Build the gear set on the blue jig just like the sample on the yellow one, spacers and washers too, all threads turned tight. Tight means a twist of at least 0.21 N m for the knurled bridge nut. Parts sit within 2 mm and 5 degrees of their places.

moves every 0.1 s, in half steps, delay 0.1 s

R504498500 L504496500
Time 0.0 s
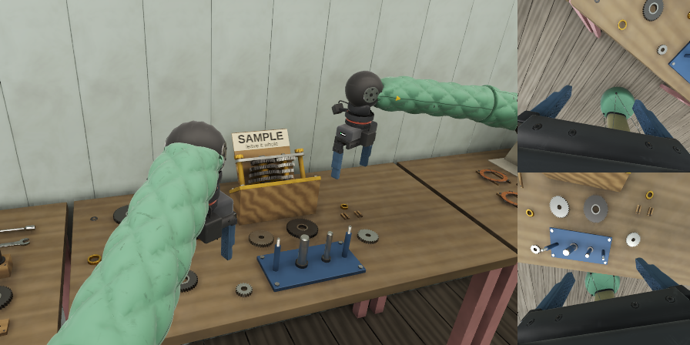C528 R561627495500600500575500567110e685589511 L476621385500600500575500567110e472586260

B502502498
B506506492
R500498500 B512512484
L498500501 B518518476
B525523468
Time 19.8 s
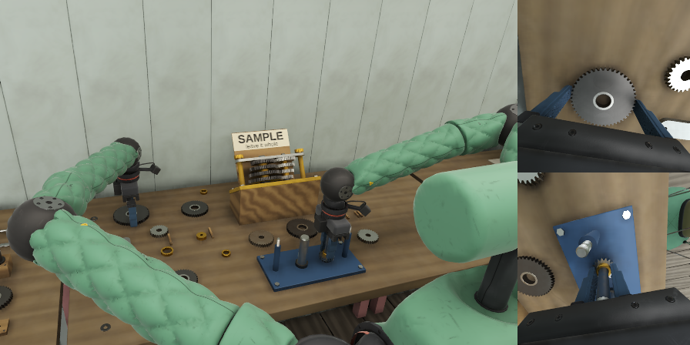C528 R551685481500600500533500406025e670593507 L405692528501600500533500406110e406616402

L502496499500500500460
hold
hold
L504496498501500502490
R502494499 L504492498501500502490
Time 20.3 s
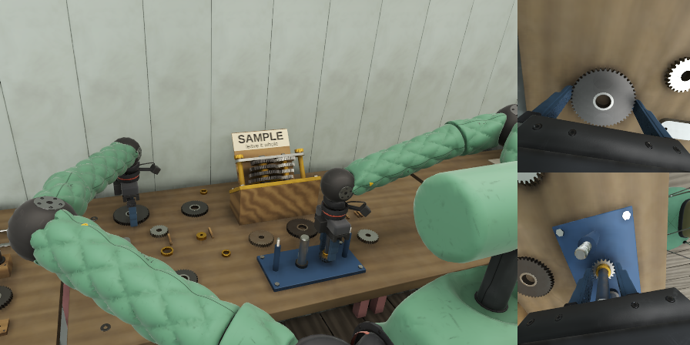C528 R552685481500600500533500406038e670594507 L405692528501600500533500406107e406616402

R502478499 L507478496500500500490
R502456499500498500500 L517460493
R506426503500488500500e512476489 L541438483
R514406513500478500500e526474484 L565424474
R527404529500464500500e541486483 L582428467e502470492
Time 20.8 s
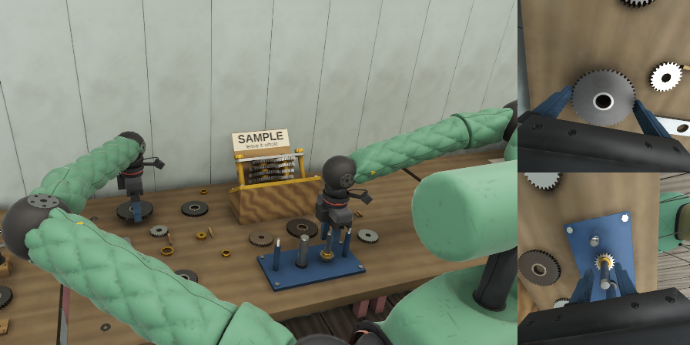C528 R552671483500600500541500409038e674588503 L413683525501600500533500406107e405611398

R542418548500452500540e553506485 L591442463e503474494
R554444571500442500540e562526489 L597454462e502478495
R562472582500438500540e567542494 L600458462e504482498
R568500588500436500540e563552496 L602460461e504482500
R569516586500436500538e559556496 L601462460e506482503
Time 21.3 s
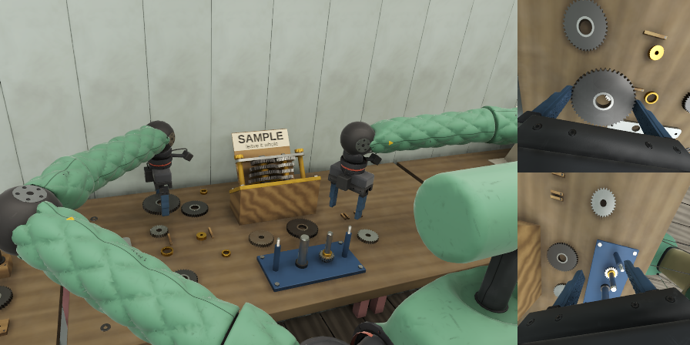C528 R566660501500600500581500441090e693594499 L437672515500600500533500406107e404604392

R564530577502442499500e546554498 L602464457e507482505
R553538565502452499500e534548500 L600468458e510484510
R540542549502462499500 L602470457e512482514
R527540533500474500500 L602472457e515482519
R517532518500484500500 L603472459e517478523
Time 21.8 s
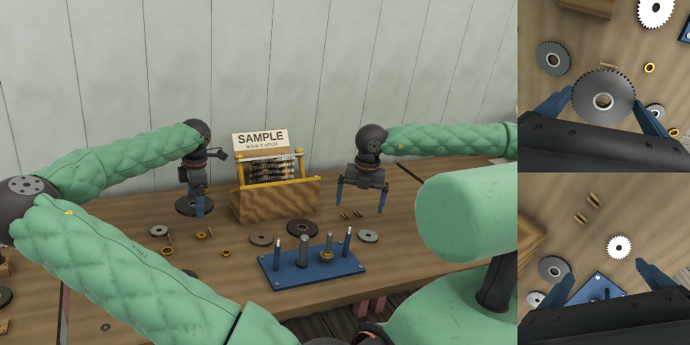C528 R579669517500600499597500478110e703605497 L463665504500600500533500406107e406598391

R508522507500490500500 L603474459
L604474458
R501500497 L600476458
L602478457e526476536
L603480459e531472540
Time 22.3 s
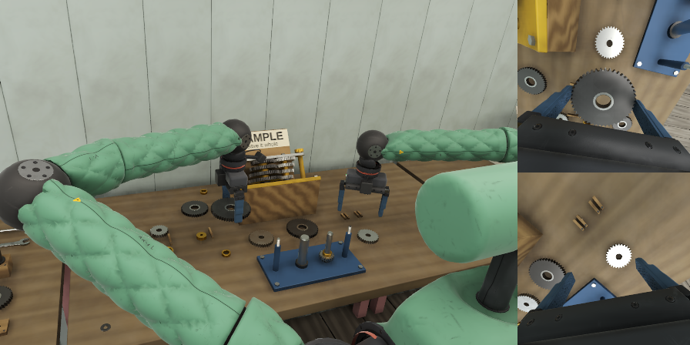C528 R580673518500600499598500482110e704606497 L490661493500600500533500406107e410592395

L604480458500500500500e532474542
L603482459e533476546
L602486457e537476548
L603488459e541476551
L596492460e541478551
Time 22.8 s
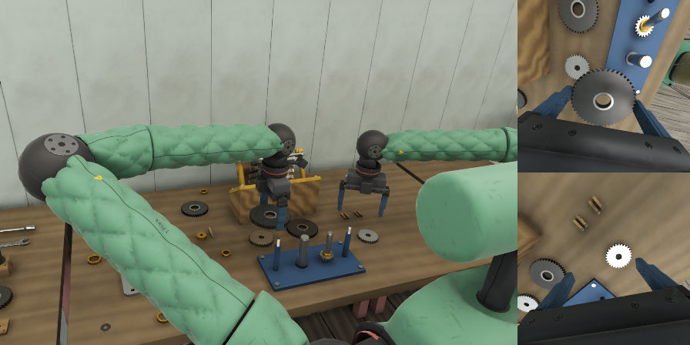C528 R580673518500600499598500482110e704606497 L514658483500600500534500406107e416585402

L585494464e540482549
L570500469e534490543
L554506478e527498538
L531510486e518504529
L516508492e509508520
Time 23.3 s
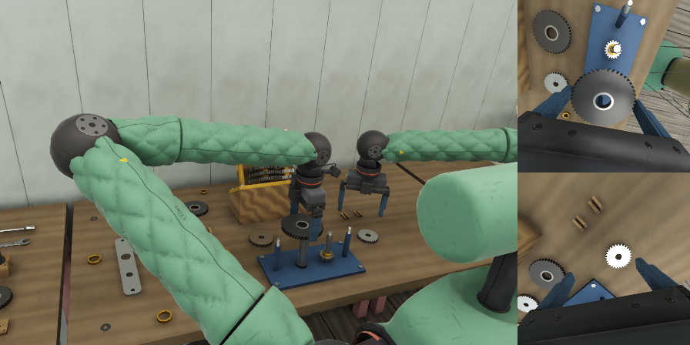C528 R580673518500600499598500482110e704606498 L533660475500600500533500406107e426580413

L506504494e505510513
Le503508510
hold
hold
hold
hold
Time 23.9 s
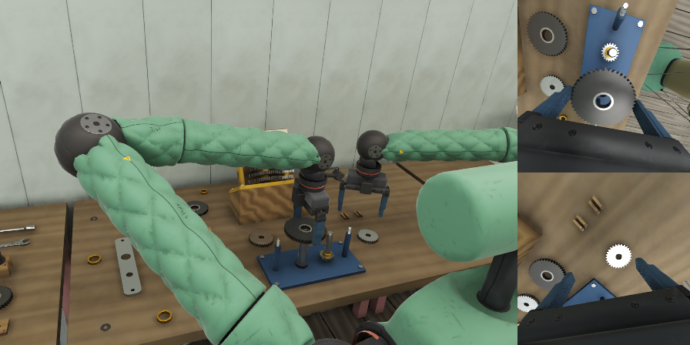C528 R580673518500600499598500482110e704606497 L534661475500600500533500406107e427580414

R496496497 L496494497
L494494497
R495496496
L498494496
hold
hold
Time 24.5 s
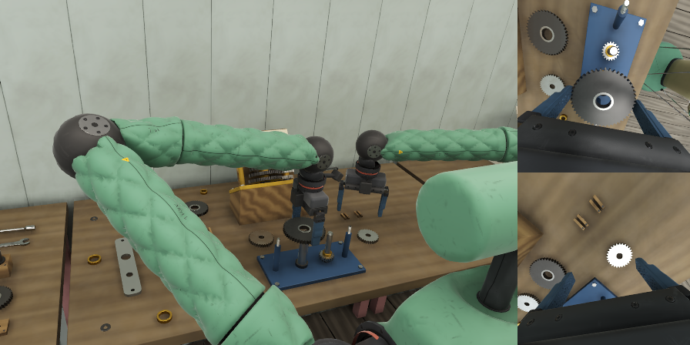C528 R579673518500600499598500482110e703606498 L533662475500600500533500406107e426580413

L504504500
L507514501
R499498498 L505518502
L502516499
L499518498e505512513
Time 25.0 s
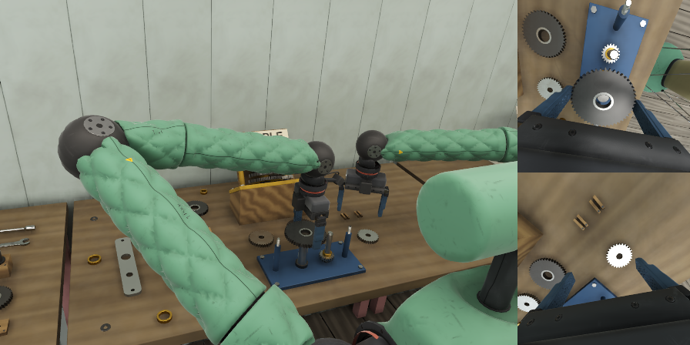C528 R579673518500600499598500482110e703606498 L535666475500600500533500406107e427582416

L498522496e505514513
L500534496e503522519
L500548496e502532524
L499554498e503534526
L498554496e501534522
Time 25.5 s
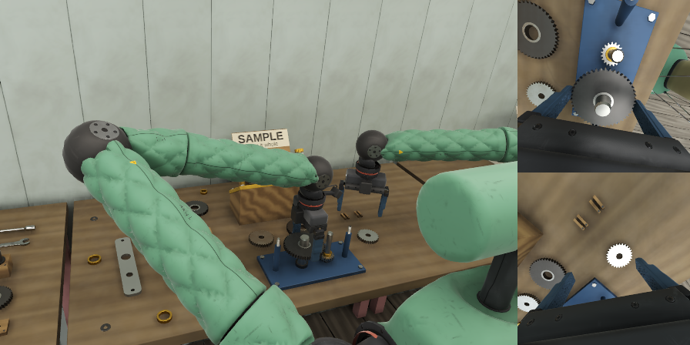C528 R579673518500600499598500482110e703606498 L535676475500600500533500406107e427585419

L498542496e504530520
L500532496e502526517
L499518498e503520514
L499510498e501516511
Le502510508
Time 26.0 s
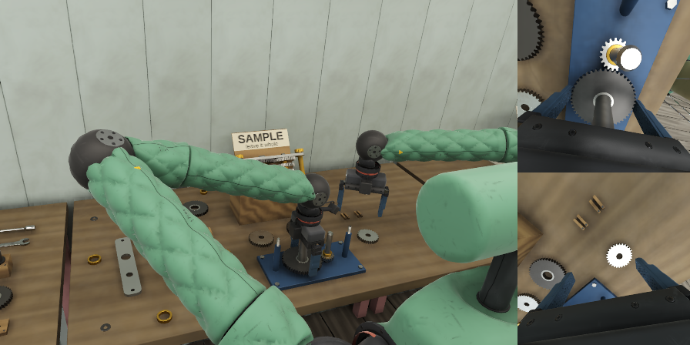C528 R579673518500600499598500482110e703606498 L535687475500600500533500406107e427591422

hold
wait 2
L500502496500500500510
hold
L495492496
L486476491
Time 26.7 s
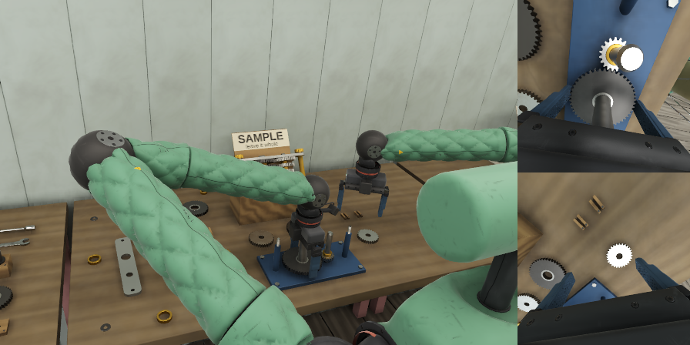C528 R579673518500600499598500482110e703606498 L535688475500600500533500406110e427592423

L468466479
L442464463e456496435
L421468449e442502413
L411476443e436514402
L406484444e435524396
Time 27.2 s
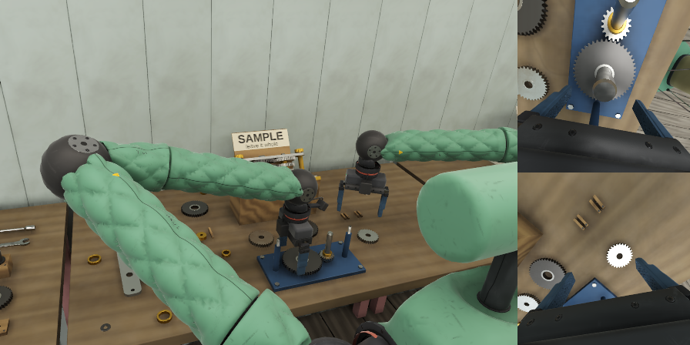C528 R579673518500600499598500482110e703606498 L521680467500600500533500406110e414591403

L407490445e442530395
L406492444e442536388
L407492441e448540385
L407496441498500501460e454544384
L408498443498500501460e462548387
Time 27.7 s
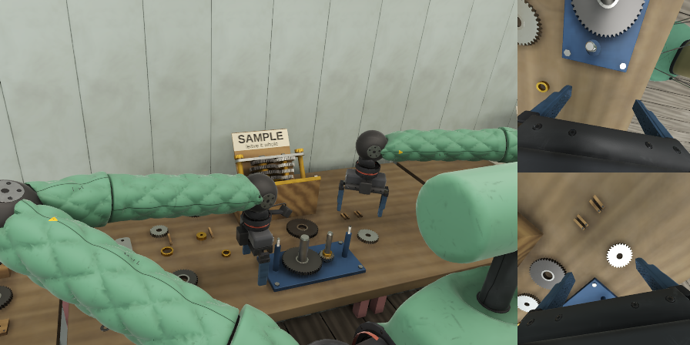C528 R579673518500600499598500482110e703606498 L496678453501600500533500406110e399600371

L408498443499500503460e465556383
L408500443501500502460e475556382
L409500444500500500478
L409502444
L414502449
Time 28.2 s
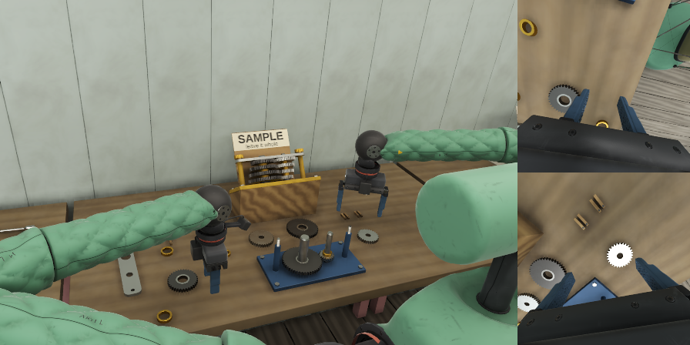C528 R579673517500600499598500482110e703607498 L471679438501600500533500406052e392617336

L419504450
L432506457
L448506467
L463506477
L478506485
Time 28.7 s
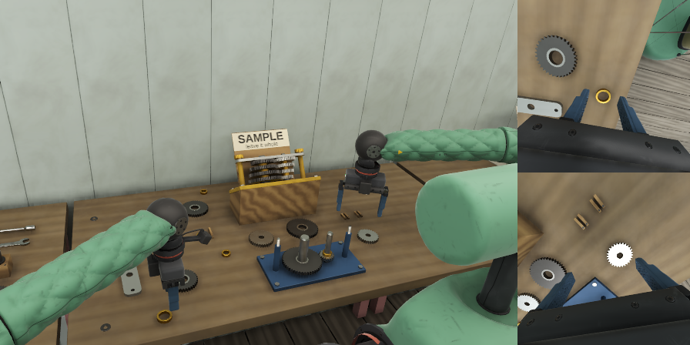C528 R579673517500600499598500482110e703607498 L453681427501600500533500406052e393631315

L489504492
hold
L502498499
hold
hold
hold
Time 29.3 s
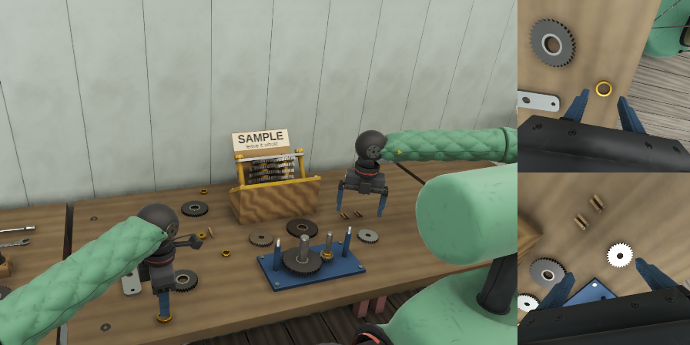C528 R579673518500600499598499482110e703607498 L450682426501600500533500406052e393633313

hold
L504496500
hold
L504496500
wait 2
L504506498
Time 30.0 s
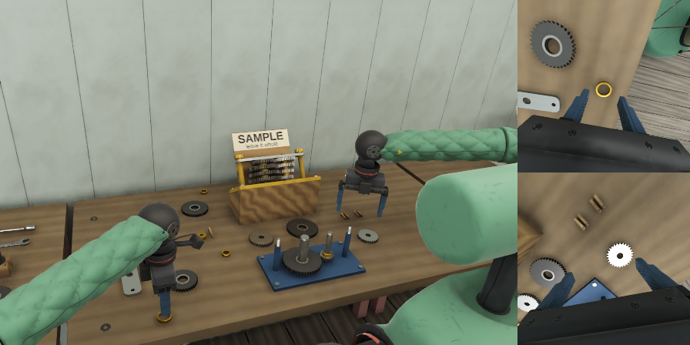C528 R579673518500600499598499482110e703607498 L451682426501600500533500406052e393632314

L504518498
L504528498
L502534499
L502530499
L502522499
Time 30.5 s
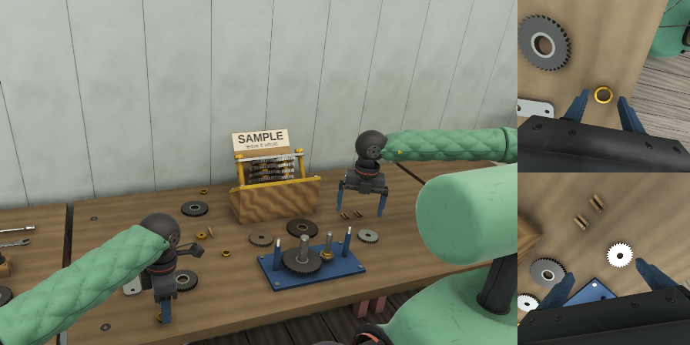C528 R579673518500600499598499482110e703607498 L451690426501600500533499406052e393634314

L502514499
L501508497
L504502498
hold
hold
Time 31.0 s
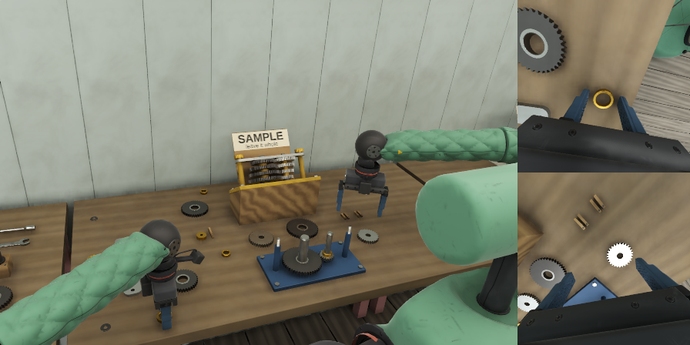C528 R579673518500600499598499482110e703607498 L451692426501600500533500406052e393634314

L502496499501500502460
L502496499501500502460
L502496499500500500460
L502496499500500500467
L502494499
L504480500e499482512
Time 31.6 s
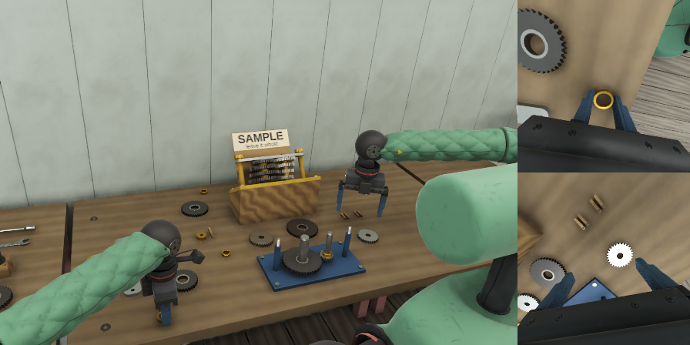C528 R579673518500600499598499482110e703607498 L451692426500600500533500406033e393634314

L511464503e498474522
L529444516e493458542
L548434526e492448570
L565432538e494428590
L575442544e497424601
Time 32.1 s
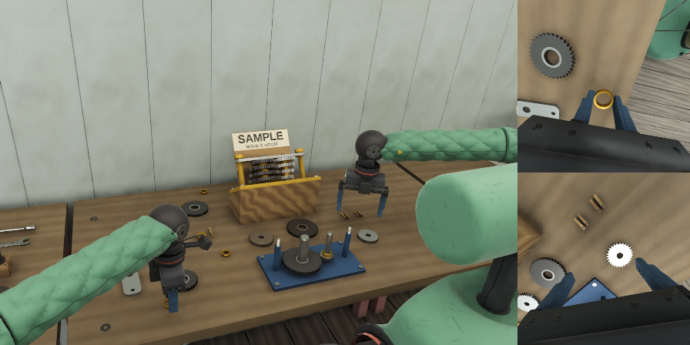C528 R579673517500600499598499482110e703606498 L456682429500600500533500406033e392627321

L582446547e504420609
L585454548
L585460550
L587464549e524428617
L588466550e531428617
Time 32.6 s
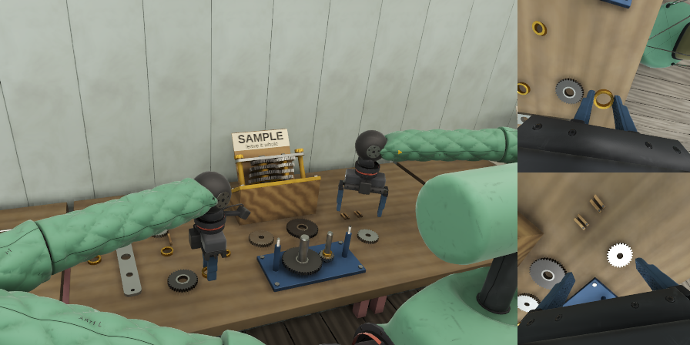C528 R579673518500600499598499482110e703606498 L479669443500600500533500406033e395603353

L589466552e535436615
L591470551e542440616
L591474551e547444613
L591476551e553450612
L591478551e557458610
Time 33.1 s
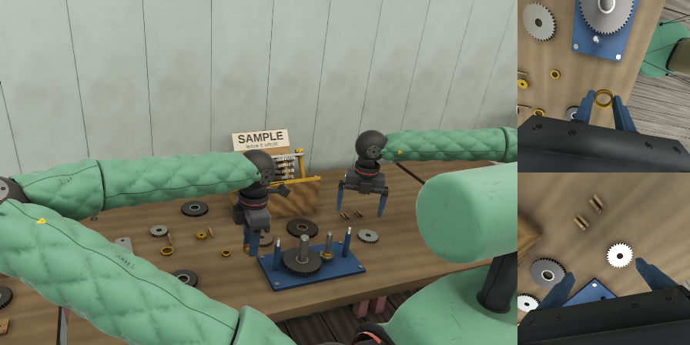C528 R579673518500600499598499482110e703606498 L501662455500600500533500406033e404589376

L591480551e559464607
L589484552e562468603
L582490547e562476594
L572496541e555486582
L555504532e545496567
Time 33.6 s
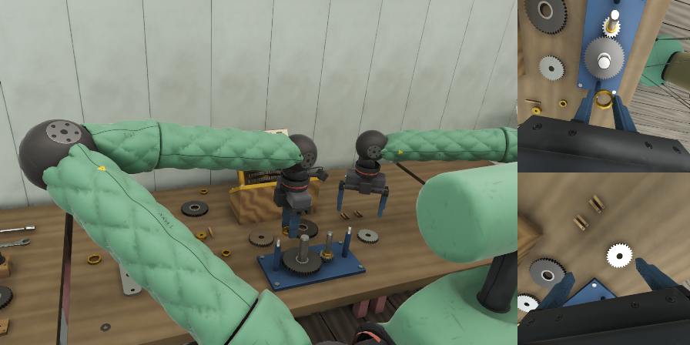C528 R579673518500600499598500482110e703606498 L526658470499600500533500406033e423577406

L542510523e534502555
L525514514
L512512505
L503506501
L499500498
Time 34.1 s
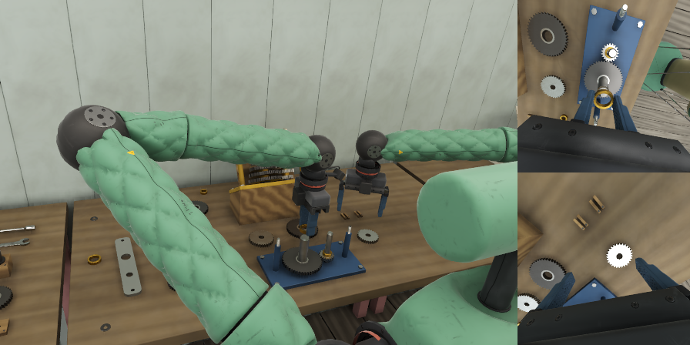C528 R579673518500600499598500482110e703606498 L534661475500600500533500406033e428577413

hold
hold
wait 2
L495498496
hold
hold
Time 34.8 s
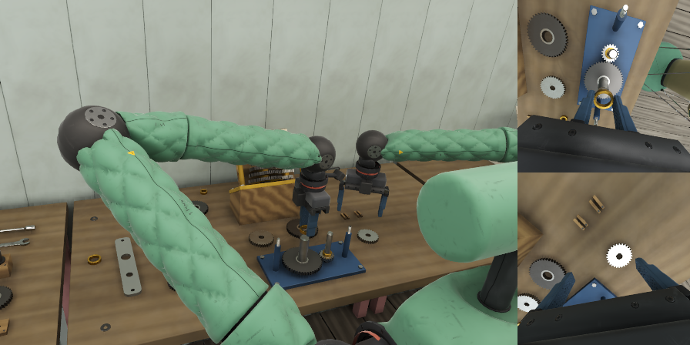C528 R579673518500600499598500482110e703606498 L534662475500600500533500406033e428577413

hold
L499510498
L502520499
L502524499
L499522498
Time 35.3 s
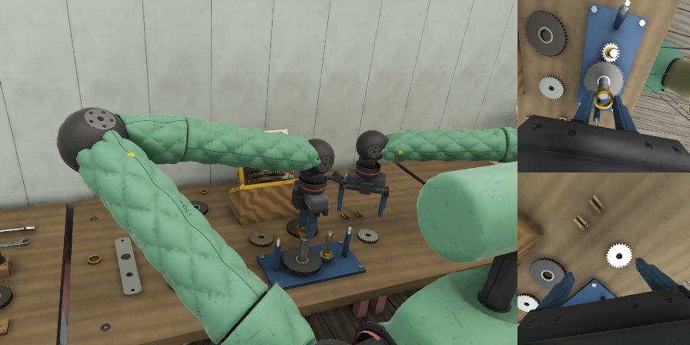C528 R579673518500600499598500482110e703606498 L534664475500600500533500406033e428578414

L498528496e500516513
L498534496e502518517
L501548497e502528524
L499558498e501534527
L499556498e503534526
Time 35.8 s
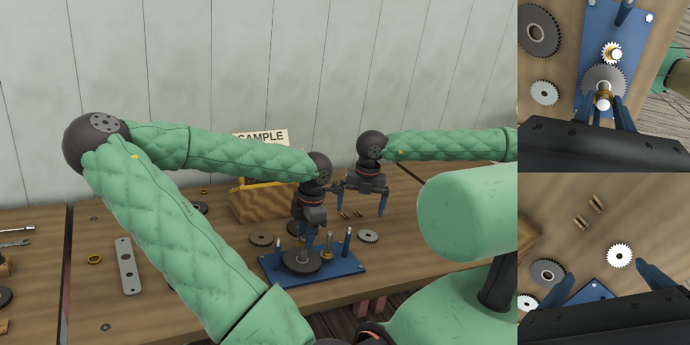C528 R579673518500600499598500482110e703606498 L534673475500600500533500406033e428582417

L499544498e502528521
L500530496
L500516496
L499506498
hold
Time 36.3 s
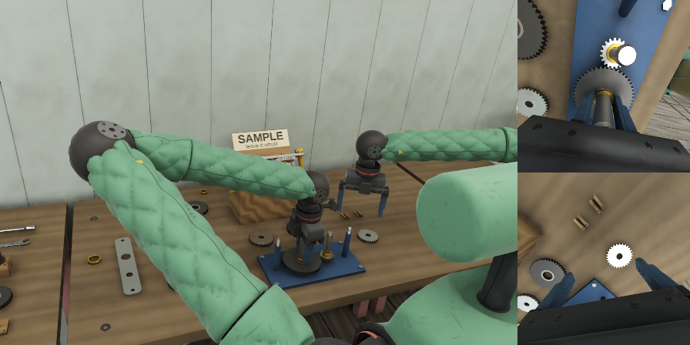C528 R579673518500600499598500482110e703606498 L534685475500600500533500406033e429586421

hold
hold
L499500498500500500514
hold
hold
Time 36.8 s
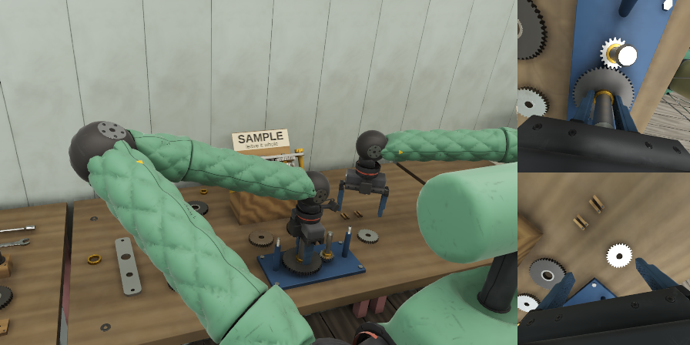C528 R579673518500600499598500482110e703606498 L534685475500600500533500406047e429587421

hold
R496488497 L499488498
R492478498 L499470498
R472472499 L498446496
R447476499 L500424496e499474480
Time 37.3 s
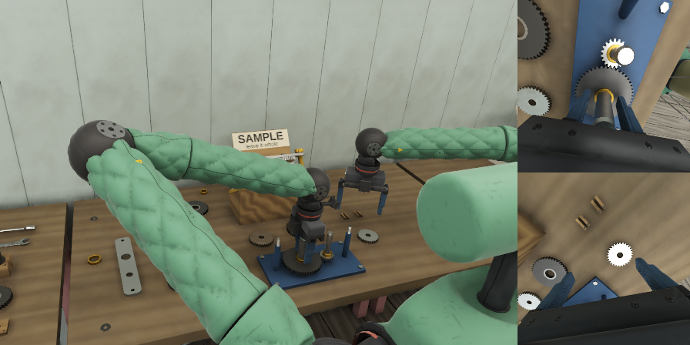C528 R577670518500600499598500482110e701605499 L534679475500600500533500406047e428585419

R423490500 L491416500e498470476
R408504502 L480422504e491478471
R404516504 L456442510e478498467
R403524502 L427456521e463512456
R412528502 L405472526e456524451
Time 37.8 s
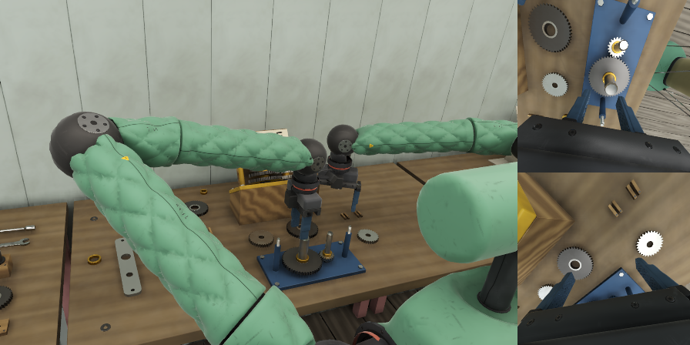C528 R554672519501600499598499482110e678603507 L525662478500600500533500406047e423580409

R423530500 L399486527e458530455
R439528501 L397494528e459534458
R457526500 L397500528e462536463
R475524500 L398506530e467536468
R486520499 L398508530e471536472
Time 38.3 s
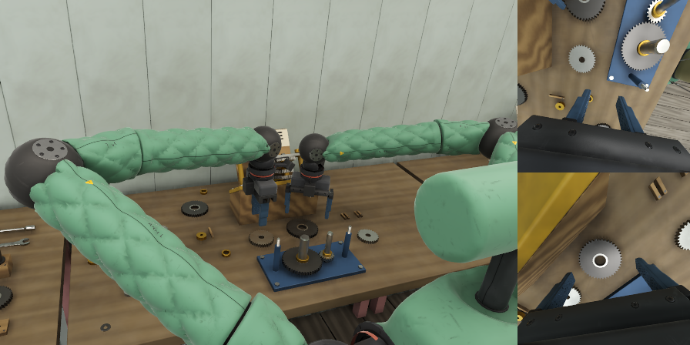C528 R540679520501600499598499482110e665605511 L500661485501600500533500406047e414585398

R496510500 L396512531500498500522e475534475
R502502499 L400512529
L401514530501500502500
L399516531
L398520530e488528495
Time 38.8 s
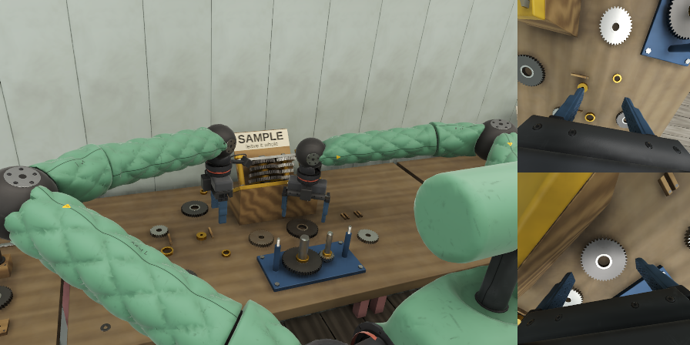C528 R538682520500600499598499482110e663606512 L473665494501600500533499406069e406594388

L398522530e492522498
L401522530
L402524530
L408528527
L417530524e498526517
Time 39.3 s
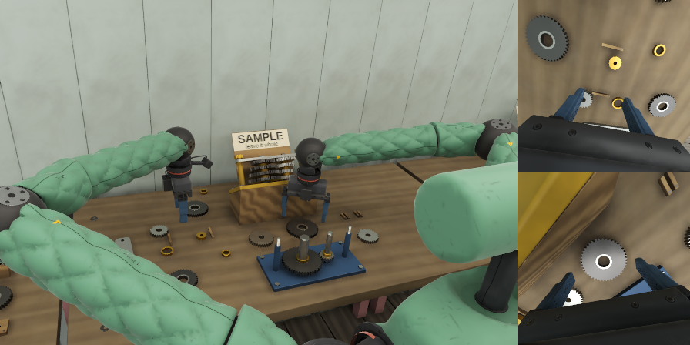C528 R538682520500600499598499482110e663606512 L443673503501600500534499406069e402602384

L429530520e500520518
L447528515e501518520
L466524509
L482520505
L494512501
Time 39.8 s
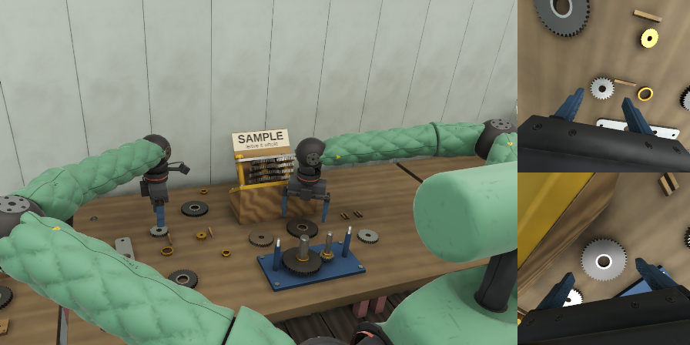C528 R538682520500600499598500482110e663606512 L430681507501600500534499406069e401606385

L500502500
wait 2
L504496498
hold
R504498500 L506496499
L507494501
hold
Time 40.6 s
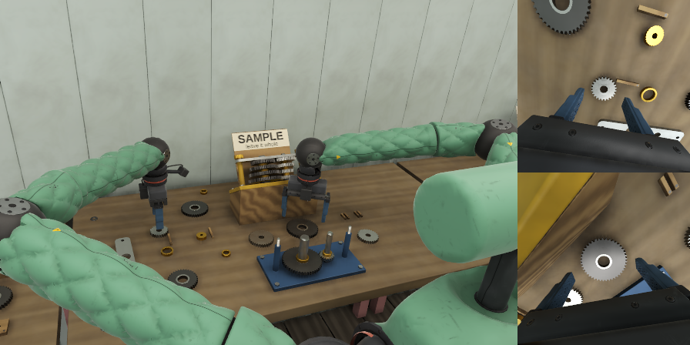C528 R539682520500600499598499482110e663606512 L430682507500600500534500406069e401606385

L504496498
hold
hold
R502502499
R502514499
R504526498
